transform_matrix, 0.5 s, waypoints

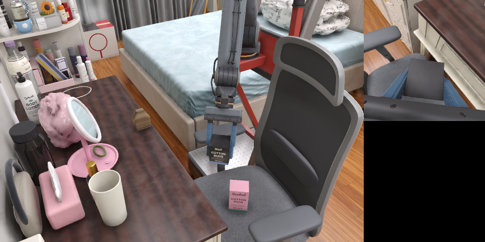R 476 434 785, 35 40 -85, 73 -69 -3, 68. Camera 921 1119 1502, -33 -75 -57, -89 44 -6
matrix: 0.591 0.727 0.350 0.476 0.605 -0.686 0.403 0.434 0.533 -0.026 -0.845 0.785; gripper: 0.068

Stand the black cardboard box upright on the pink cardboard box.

matrix: 0.503 0.804 0.317 0.412 0.674 -0.595 0.438 0.463 0.541 -0.007 -0.841 0.691; gripper: 0.063
